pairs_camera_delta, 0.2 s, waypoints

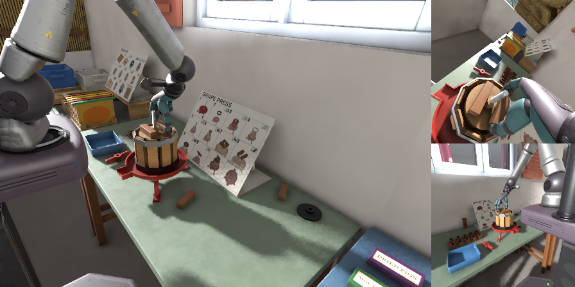R -190 -69 874, -5 89 46, -64 -38 67, 75, tips 15 1 125, 23 91 125, 6 91 125, -10 43 56, -22 42 51. Base. Camera 569, 5 -89 -46

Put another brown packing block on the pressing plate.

position x=-2 y=+7 z=+1 grip=-14 thumb thumb_x=+0 thumb_y=+2 thumb_z=+0 index index_x=+0 index_y=+0 index_z=+0 middle middle_x=+0 middle_y=+0 middle_z=+0 ring ring_x=+0 ring_y=+0 ring_z=+0 little little_x=+1 little_y=-1 little_z=+1 | base forward=+0 left=+0 turn_left=+0.0
